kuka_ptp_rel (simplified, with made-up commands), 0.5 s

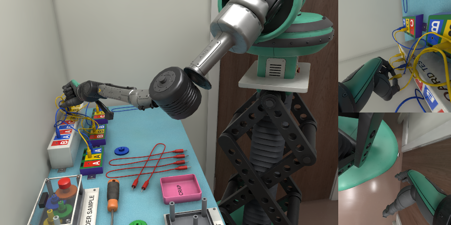R joints -3 21 -68 33 20 -20 50, -21 -270 450, -68 -6 -73, 73 -6 -68, 96, tips 15 -12 123, 21 106 124, 4 106 125, -13 107 122, -28 104 102. L joints 32 43 -42 80 27 -11 -46, 659 285 929, 83 35 -44, -42 91 -6, 0, tips 18 -36 106, 19 -56 108, 6 -45 63, -10 -43 56, -22 -42 51. Torso joints 350. Base. Camera -103 953 1319, 40 -81 -42, -90 -43 -3

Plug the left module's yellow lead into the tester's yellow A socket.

L: PTP_REL {A1 -0.09, A2 -0.65, A3 -0.28, A4 -1.35, A5 -0.59, A6 1.03, A7 -0.34}
L: SET_thumb({thumb_x 0.0, thumb_y 3.6, thumb_z 2.0})
L: SET_index({index_x -0.5, index_y -3.7, index_z 2.5})
